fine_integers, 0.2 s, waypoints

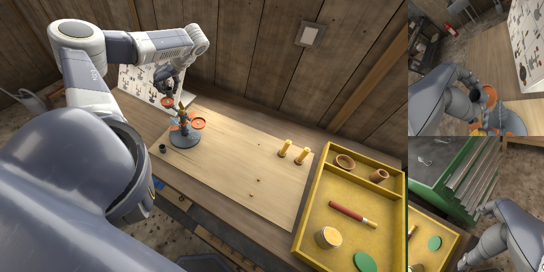R 288 -405 205, 51 47 -72, 33 -88 -34, 96, tips 15 -12 123, 21 106 124, 4 106 125, -13 107 122, -28 104 102. L 452 547 221, 0 0 -100, 52 -86 0, 23, tips 16 -27 124, 24 -64 125, 7 -65 125, -10 -42 56, -22 -42 51. Base. Head 41 51. Camera 90 51 690, 47 41 -78, 66 -75 0
28767,-40531,20450,-25498,-2969,-8297,9600,1493,-1203,12306,2112,10564,12424,394,10632,12532,-1255,10668,12163,-2816,10435,10223,45158,54698,22054,-30253,-8458,-64,2251,1551,-2699,12439,2372,-6412,12522,656,-6488,12546,-1004,-4190,5610,-2193,-4197,5085,0,0,0,7159,8982

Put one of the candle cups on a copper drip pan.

28778,-40539,20455,-25497,-2967,-8293,9600,1492,-1200,12307,2113,10562,12425,393,10631,12533,-1256,10666,12164,-2816,10434,10224,44111,55699,21006,-30095,-9070,-49,793,1616,-3992,12132,2270,-5760,12384,636,-5941,12330,-1050,-4138,5676,-2158,-4198,5068,-2,4,-1,7145,8983
